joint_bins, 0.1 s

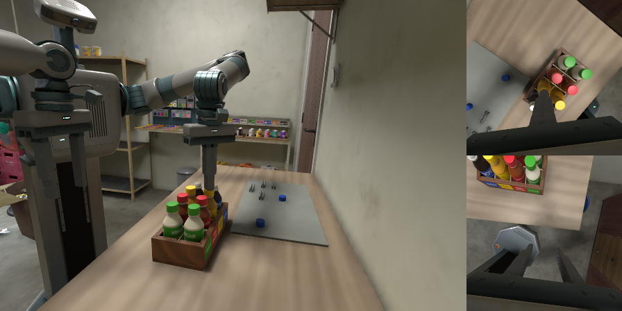R joints 105 40 -92 137 -77 87 -108, 410 -155 979, 0 0 -100, 40 -92 0, 60. L joints 113 27 -114 103 -73 73 48, 589 114 951, 0 0 -100, -36 -93 0, 0. Torso joints 646. Base. Camera 978 -325 1180, -56 79 -24, 81 59 4

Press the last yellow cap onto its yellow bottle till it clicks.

128 128 128 128 128 128 128 119 126 128 127 128 127 127 128 0 128 128 128 128
